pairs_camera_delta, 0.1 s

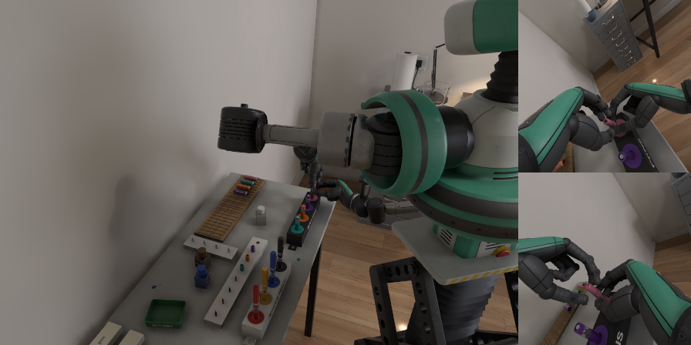R 184 58 1337, -95 6 30, 23 -53 82, 7, tips 16 34 124, 26 54 125, 8 56 125, -11 43 56, -22 41 51. L 179 30 1313, 0 85 53, -37 49 -79, 20, tips 15 -29 124, 24 -64 125, 6 -64 125, -10 -40 66, -21 -39 59. Base. Camera 840, 0 -84 -54

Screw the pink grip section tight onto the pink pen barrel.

R: position x=+0 y=+0 z=+0 rotation rx=+0.1 ry=-0.1 rz=+0.1 grip=-7 thumb thumb_x=+4 thumb_y=+28 thumb_z=-12 index index_x=-8 index_y=-19 index_z=-10 middle middle_x=-2 middle_y=-9 middle_z=-4 ring ring_x=+0 ring_y=+0 ring_z=+0 little little_x=+1 little_y=-1 little_z=+1 | L: position x=+0 y=+0 z=+0 rotation rx=+0.0 ry=-17.3 rz=-11.0 grip=+1 thumb thumb_x=+0 thumb_y=+0 thumb_z=+0 index index_x=+0 index_y=+0 index_z=+0 middle middle_x=+0 middle_y=+0 middle_z=+0 ring ring_x=+0 ring_y=+0 ring_z=+0 little little_x=+0 little_y=+0 little_z=+0 | base forward=+0 left=+0 turn_left=+0.0
